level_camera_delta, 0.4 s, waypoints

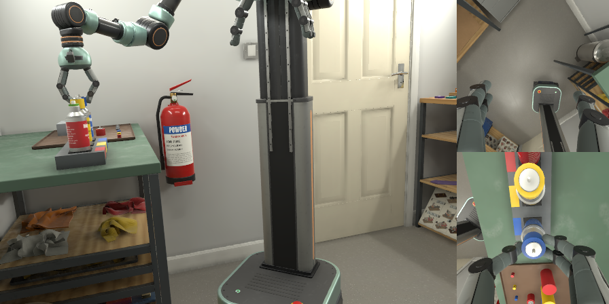R -443 35 1113, 0 100 0, -96 0 -29, 26, tips 0 -22 145, 12 22 146, -12 20 146. L 84 -76 733, 0 100 0, -88 0 47, 126, tips 0 75 145, 12 -74 147, -12 -74 147. Base. Camera 1058, -1 20 98, 100 6 0

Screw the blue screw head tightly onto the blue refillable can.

R501500499500596501485t500518493i500486496m500486495 L500500500 B500500500
